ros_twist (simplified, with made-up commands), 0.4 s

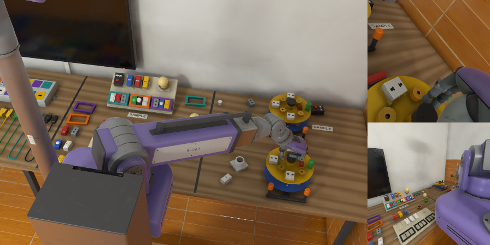R 401 -517 125, -2 1 -100, 34 -94 -1, 43, tips 15 18 122, 24 77 123, 6 77 123, -9 31 78, -19 32 70. Base. Camera -623 -305 1312, 68 13 -72, 19 -98 0

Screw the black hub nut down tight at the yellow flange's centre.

twist: {linear: {x: -0.002, y: -0.002, z: 0.000}, angular: {x: 0.00, y: 0.00, z: 1.77}}
gripper: {position: 0.044}
thumb: {thumb_x: 0.000, thumb_y: 0.000, thumb_z: 0.000}
index: {index_x: 0.000, index_y: 0.000, index_z: 0.000}
middle: {middle_x: 0.000, middle_y: 0.000, middle_z: 0.000}
ring: {ring_x: 0.000, ring_y: 0.000, ring_z: 0.000}
little: {little_x: 0.000, little_y: 0.000, little_z: 0.000}
cmd_vel: {linear: {x: 0.000, y: 0.000}, angular: {z: 0.000}}
